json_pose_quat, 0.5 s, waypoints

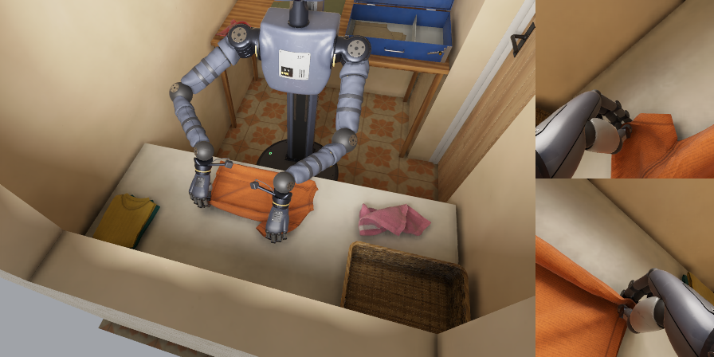R 631 -233 26, -1 0 -100, 100 -1 -1, 0, tips 16 48 120, 22 60 126, 4 57 124, -12 54 122, -28 56 110. L 707 61 35, 0 0 -100, -100 1 0, 0, tips 17 -50 120, 23 -61 125, 4 -57 123, -12 -56 122, -27 -57 110. Base. Camera 1167 228 1110, -53 -20 -82, -27 96 -6
{"right": {"position": [0.631, -0.233, 0.026], "rotation": [0.003, -0.710, -0.704, 0.006], "gripper": 0.000, "thumb": [0.016, 0.048, 0.120], "index": [0.022, 0.060, 0.126], "middle": [0.004, 0.057, 0.124], "ring": [-0.012, 0.054, 0.122], "little": [-0.028, 0.056, 0.110]}, "left": {"position": [0.707, 0.061, 0.035], "rotation": [0.000, -0.704, 0.711, 0.001], "gripper": 0.000, "thumb": [0.017, -0.050, 0.120], "index": [0.023, -0.061, 0.125], "middle": [0.004, -0.057, 0.123], "ring": [-0.012, -0.056, 0.122], "little": [-0.027, -0.057, 0.110]}, "base": [0.000, 0.000, 0.000]}

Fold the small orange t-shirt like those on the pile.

{"right": {"position": [0.651, -0.232, 0.049], "rotation": [-0.001, -0.710, -0.704, -0.001], "thumb": [0.019, 0.068, 0.109], "index": [0.020, 0.040, 0.118], "middle": [0.005, 0.051, 0.121], "ring": [-0.012, 0.053, 0.122], "little": [-0.028, 0.055, 0.110]}, "left": {"position": [0.710, 0.061, 0.074], "thumb": [0.019, -0.068, 0.110], "index": [0.020, -0.042, 0.118], "middle": [0.004, -0.052, 0.121], "ring": [-0.012, -0.055, 0.122]}}
